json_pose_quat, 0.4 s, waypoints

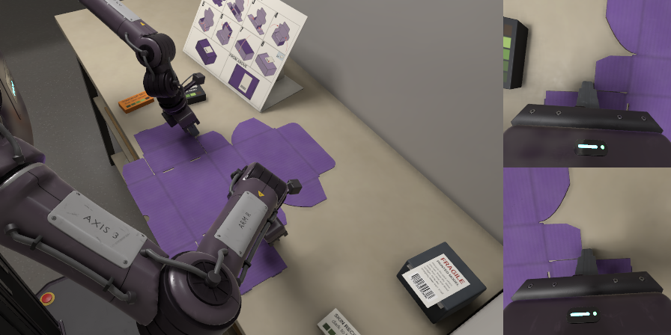R 519 -227 855, 35 1 -94, 5 -100 1, 0. L 493 160 855, 36 2 -93, 6 -100 1, 0. Base. Camera 198 -618 1665, 35 55 -76, 87 -48 6
{"right": {"position": [0.519, -0.227, 0.855], "rotation": [0.002, -0.984, -0.026, -0.176], "gripper": 0.000}, "left": {"position": [0.493, 0.160, 0.855], "rotation": [0.002, -0.982, -0.031, -0.185], "gripper": 0.000}, "base": [0.000, 0.000, 0.000]}

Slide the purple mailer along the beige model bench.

{"right": {"position": [0.485, -0.181, 0.851], "rotation": [0.006, -0.984, -0.031, -0.174]}, "left": {"position": [0.461, 0.205, 0.851], "rotation": [0.007, -0.984, -0.031, -0.174]}, "base": [0.000, 0.000, -0.001]}
